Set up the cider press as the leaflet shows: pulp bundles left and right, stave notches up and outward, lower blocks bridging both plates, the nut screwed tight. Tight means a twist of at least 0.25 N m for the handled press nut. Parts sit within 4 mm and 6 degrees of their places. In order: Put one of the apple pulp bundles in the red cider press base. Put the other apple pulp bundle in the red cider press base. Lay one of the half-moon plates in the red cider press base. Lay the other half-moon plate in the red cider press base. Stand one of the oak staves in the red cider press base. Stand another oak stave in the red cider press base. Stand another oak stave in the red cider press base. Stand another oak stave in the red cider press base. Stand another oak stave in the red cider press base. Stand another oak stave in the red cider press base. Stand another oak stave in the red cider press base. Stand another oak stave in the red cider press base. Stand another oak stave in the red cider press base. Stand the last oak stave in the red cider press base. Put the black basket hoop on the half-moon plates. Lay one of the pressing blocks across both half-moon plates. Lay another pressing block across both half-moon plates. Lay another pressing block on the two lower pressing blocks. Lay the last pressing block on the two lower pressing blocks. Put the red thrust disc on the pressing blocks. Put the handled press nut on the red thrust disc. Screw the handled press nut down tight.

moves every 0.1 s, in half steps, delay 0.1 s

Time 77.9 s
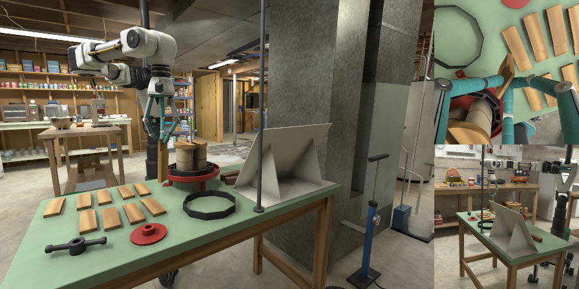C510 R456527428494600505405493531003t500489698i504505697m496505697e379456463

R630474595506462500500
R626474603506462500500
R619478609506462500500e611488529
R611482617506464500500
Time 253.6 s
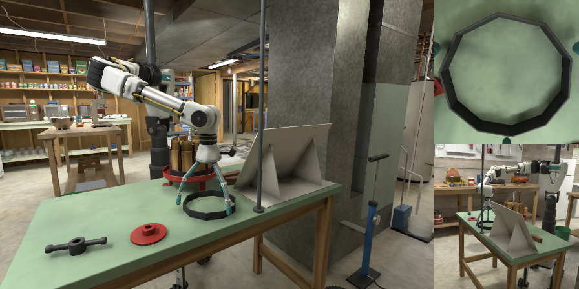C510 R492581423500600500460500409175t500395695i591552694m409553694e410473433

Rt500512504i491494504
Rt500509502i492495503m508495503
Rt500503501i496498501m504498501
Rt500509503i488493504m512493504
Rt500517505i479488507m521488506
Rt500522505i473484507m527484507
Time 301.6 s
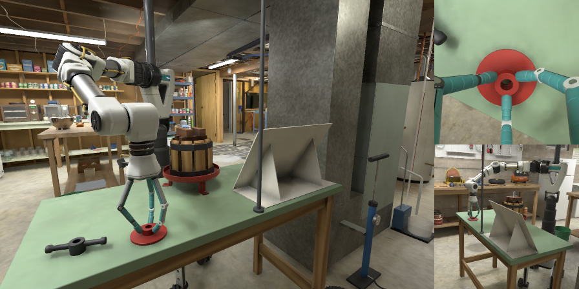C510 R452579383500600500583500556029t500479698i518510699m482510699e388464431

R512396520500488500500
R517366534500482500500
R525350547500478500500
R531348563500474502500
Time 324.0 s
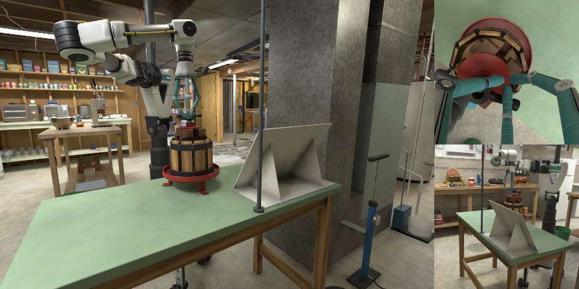C510 R468509466501600500425501434008t500489700i510505700m493506699e389448431

R450500569
R474500581m495504502
R502498586m500498500e540482497
R530498583m501497499
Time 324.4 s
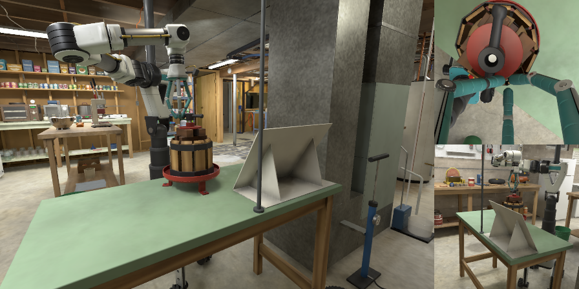C510 R460509476501600500425500434010t500491699i509505700m489509701e385449431

R552498567m502497499
R571498546
R578500518t500498501
R580500490t500499500
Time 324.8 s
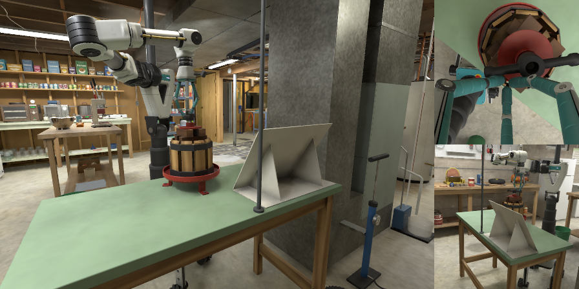C510 R469509487500600500425500434006t500491699i505506698m491506700e399445431

R571500464i504500501
R555500443
R532500429i506500502
R506500420i505502502e452508495
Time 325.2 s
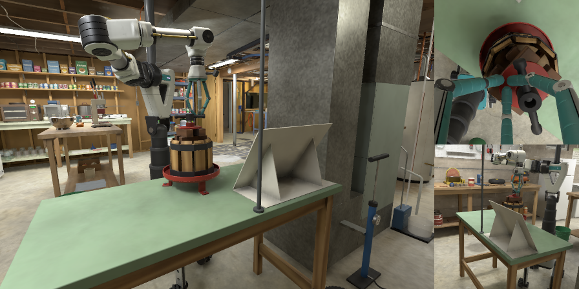C510 R480510481500600500425500434007t500489700i507503699m491506700e407444432

R478500423i505503502
R452500433
R431502452t500501500i499501500
R417500476i497500499m498507502
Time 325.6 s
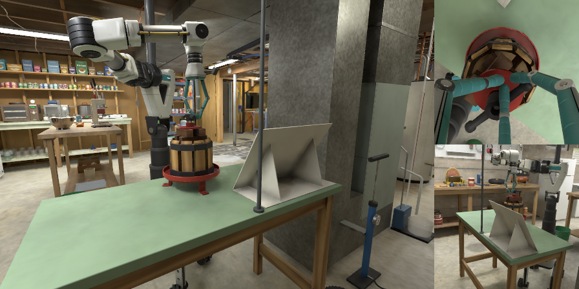C510 R477510468500600500425500434008t500489700i512505701m493500698e399446431

R416500506m497506502
R423498534m496505501
R439498559m496503501
R458500575
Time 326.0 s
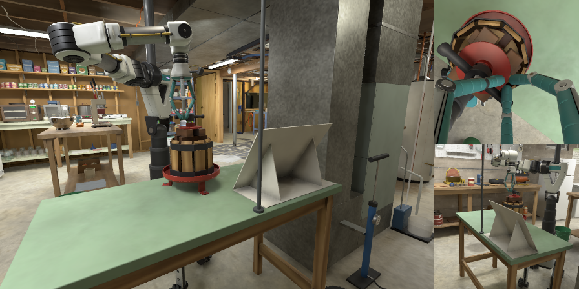C510 R464510468501600500425501434006t500490700i509505700m494504698e385449431

R484500584m496502502
R512500586t500498501m500498500e552478497
R524498571e558478499
R521498545t500497501m502498499
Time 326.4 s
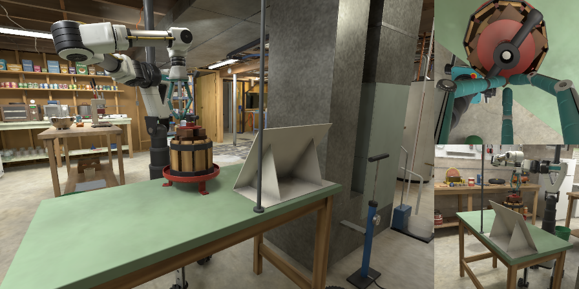C510 R461510481500600500425500433009t500491699i509505700m489507700e388448431

hold
Rt500498500
hold
R500498502m500499500
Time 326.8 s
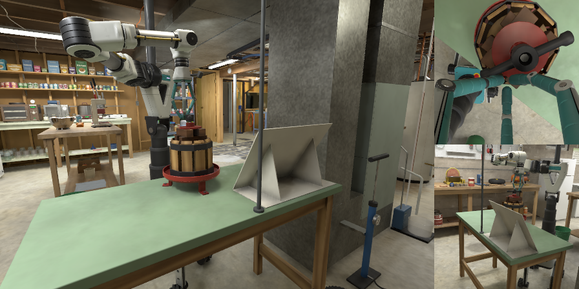C510 R463510485500600500425500434009t500489700i509505700m491506700e394446431

hold
hold
R526498513
R554498521
R578498514
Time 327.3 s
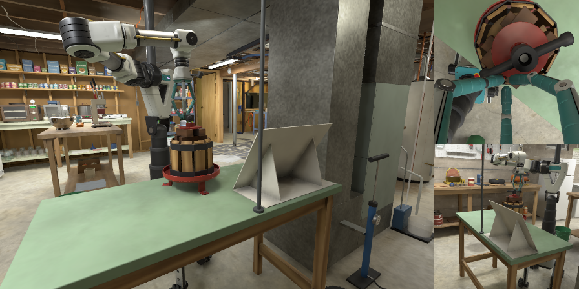C510 R464510485500600500425500434008t500489700i509505700m491505700e395446431

R584498498
R575500468t500499500i505499502
R559500451t500501500i507499502
R535500457
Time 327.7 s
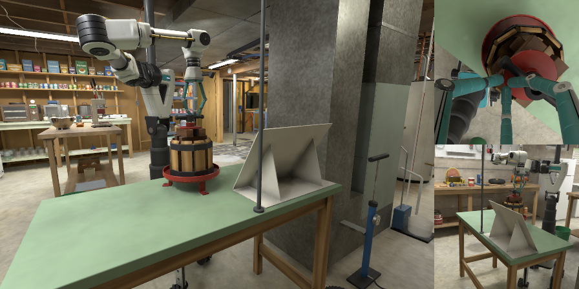C510 R477510485500600500425500434007t500488700i506505699m491505700e407444432

Ri506501501
hold
Ri503502501
hold
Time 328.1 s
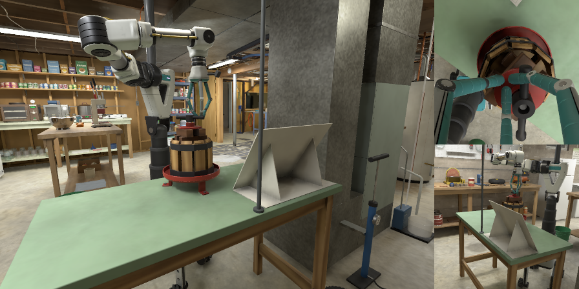C510 R481511479500600500425500434009t500490700i511504700m491505700e407445432

Ri501502501
R498498486i500502501
R497498460i500502500
R485500438i500502500
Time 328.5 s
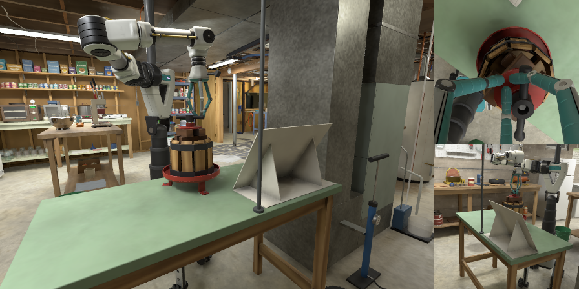C510 R481511478500600500425500433008t500490700i510504700m491505700e407445432

R468500429
R445502441m500504501
R429500458i501501500m498504501
R420500486i499500500m498507502
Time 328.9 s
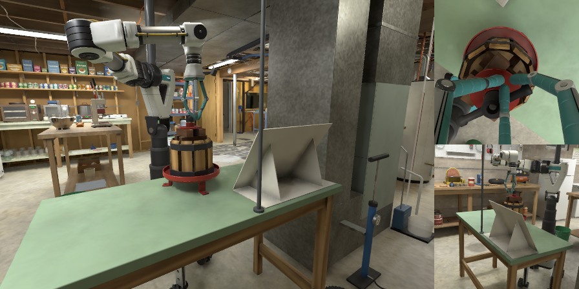C510 R476511467500600500425500434007t500490700i510506700m493501698e397447431

R420500512i499499500
R427500538i499499500e440506507
R441500559m496503501
R462500573
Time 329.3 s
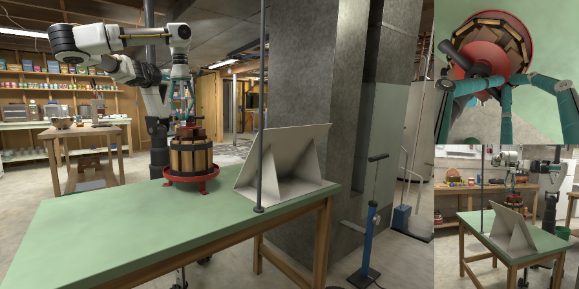C510 R464511469501600500425500434006t500490700i509505700m494504699e385450431

R488500584m497502501
R516498584m500498500
R542498577t500498500m501497499
R561498557
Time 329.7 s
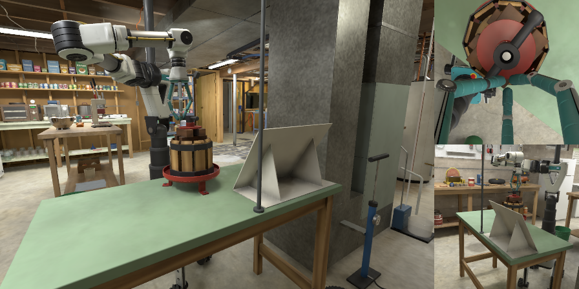C510 R462511481500600500425500434008t500491699i509505700m490507700e388448431

R573498534
R578500508t500498501e562486505
R578500480
R567500462t500499500i505499501
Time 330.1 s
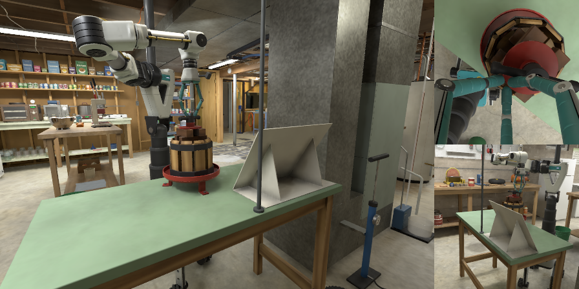C510 R473511486500600500425500434007t500489700i505506698m491505699e404445432

R547500455t500501499i506499501
R525500453i506500501
R511498452t500501500
R501498456i505503502
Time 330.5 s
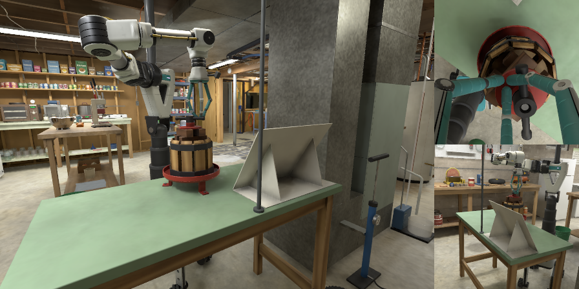C510 R481511479500600500425500434006t500490699i507502698m491505699e407444432

R499498466
R497500474i509506504
R494500480i511509505
R494500482i514511505
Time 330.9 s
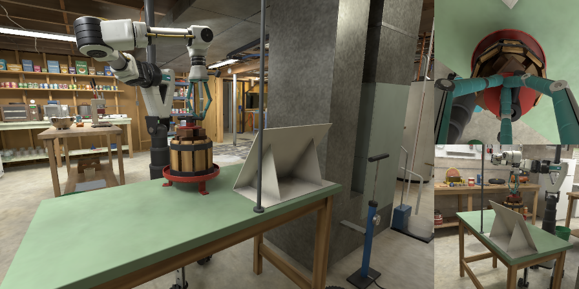C510 R481511474500600500425500433003t500489700i502498696m491504699e404446432

Rt500501500i515512506m500502501
Ri517514506m501503501
R496502492i518516507m501504501
Ri520517507m502505501
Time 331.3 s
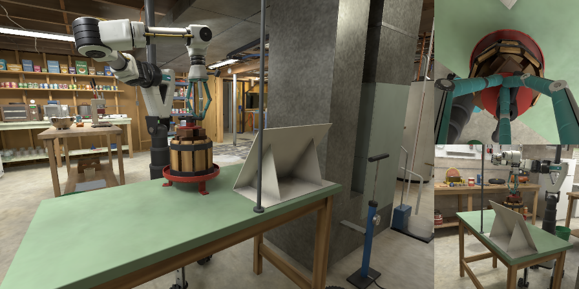C510 R481511473500600500425500433004t500488700i502498697m490503700e402446431

Ri521519507m502505500
R496502494i522520507m502506500
R498502500i523521507
R502502508i524522507m502506500
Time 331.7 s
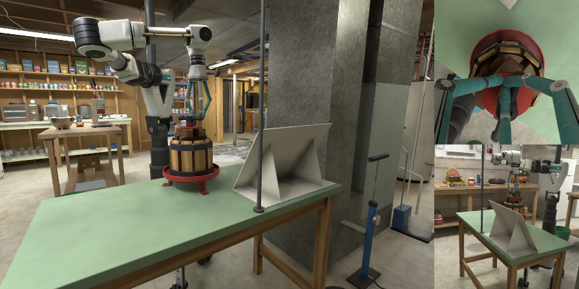C510 R481511473501600500425501433004t500489700i503499697m491503700e402446431

R502504514i525523507m501506500
R502502516i524522507
R502494512i524520507m499500500
R500480506t500497500i525520506m496500500
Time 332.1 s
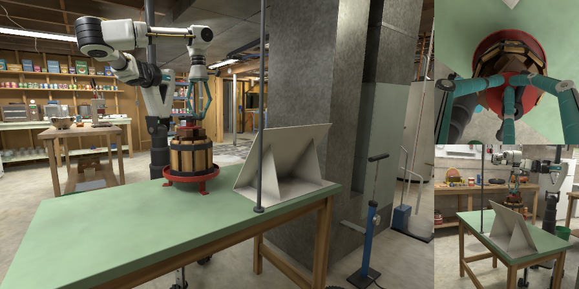C510 R482511475500600500425500433010t500489700i509507699m493509699e404446432

R502452498t500491500i529521503m491501500
R504424492t500486500i534522501m487504500e500470504
R508402486t500484500i536520498m485506500
R514392486t500484500i510502497m485508500
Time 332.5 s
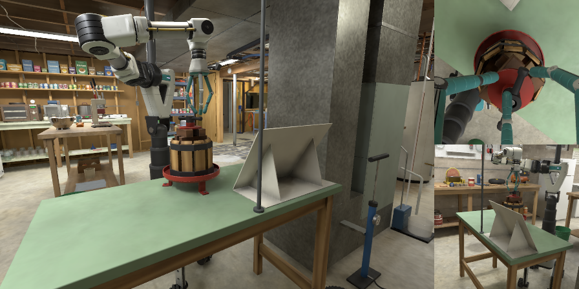C510 R482503474500600500425500434049t500477700i539528702m481511700e405443432

R514400486t500484500i495493498m485509500
R512424490t500484500i494492499m485509500
R508454494t500484500i501498500m486508500
Rt500490500i503501500
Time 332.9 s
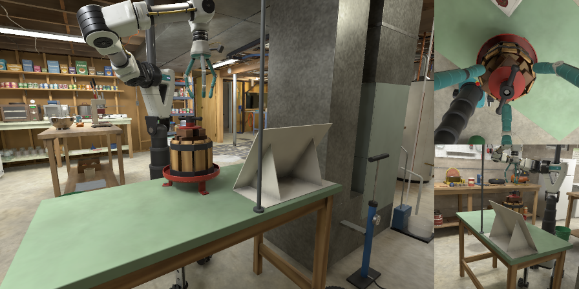C510 R485488472500600500425500434078t500456700i542524700m462522700e407437433

hold
hold
hold
hold
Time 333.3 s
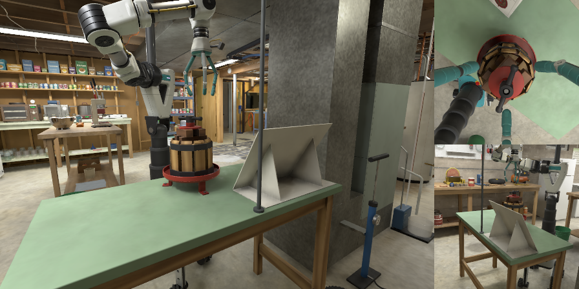C510 R485487471500600500425500434089t500449700i544526700m456525700e408437434

hold
hold
hold
hold
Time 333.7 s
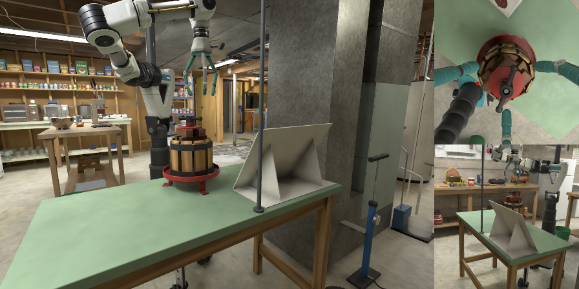C510 R485487471500600500425500434089t500449700i544526700m456525700e408436434

hold
hold
hold
hold
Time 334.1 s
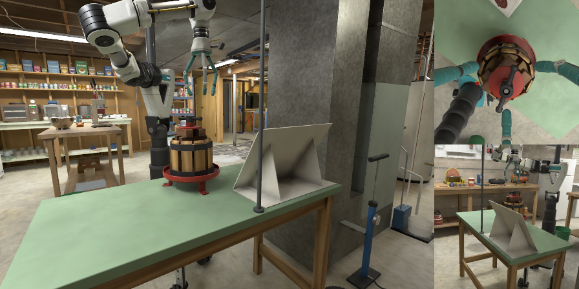C510 R485487471500600500425500434089t500449700i544526700m456525700e408436434

done
